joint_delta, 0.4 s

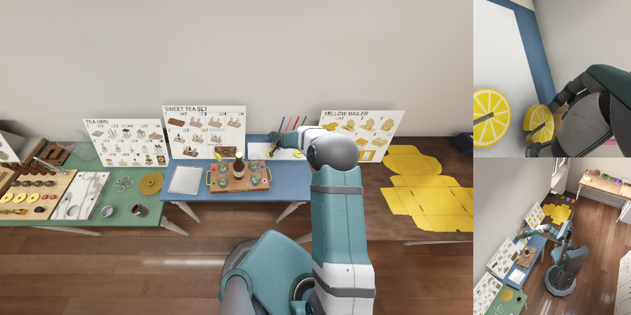R joints -43 56 86 -5 -34, 563 461 40, 36 -12 -93, 36 93 1, 32, tips 15 12 124, 15 76 126, 6 43 73. Torso joints 674. Base. Head 44 57. Camera -10 222 792, 38 38 -84, 70 -71 0

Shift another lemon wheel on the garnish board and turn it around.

R522462551487502497t500502500i500498500m500500498 B500500500
